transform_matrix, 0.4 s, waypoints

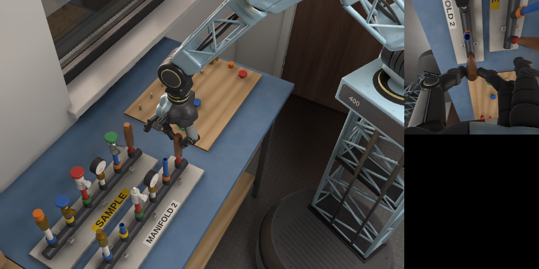R 584 -332 192, 1 -4 -100, 26 -96 4, 21, tips 0 -23 175, 30 99 175, 0 21 177, -30 103 174. Base. Camera 1024 362 1154, -40 -52 -75, -81 59 2
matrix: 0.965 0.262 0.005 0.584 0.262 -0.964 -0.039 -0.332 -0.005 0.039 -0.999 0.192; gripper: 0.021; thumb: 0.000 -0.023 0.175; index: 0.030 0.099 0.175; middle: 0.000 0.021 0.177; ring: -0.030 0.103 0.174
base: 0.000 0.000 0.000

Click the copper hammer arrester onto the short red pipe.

matrix: 0.965 0.262 0.006 0.584 0.262 -0.964 -0.039 -0.332 -0.004 0.039 -0.999 0.178; gripper: 0.005; thumb: 0.000 0.004 0.162; middle: 0.000 -0.020 0.155; ring: -0.030 0.109 0.170
